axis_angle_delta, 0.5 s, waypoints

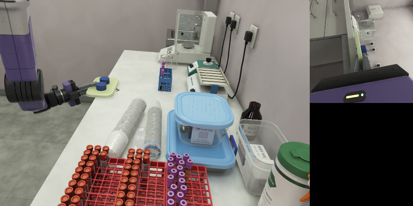R 365 465 12, 78 61 13, -16 0 99, 11. Camera 682 -600 510, -2 88 -47, 100 6 6

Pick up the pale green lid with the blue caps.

position: 0.0 0.1 1.5; gripper: 0.0
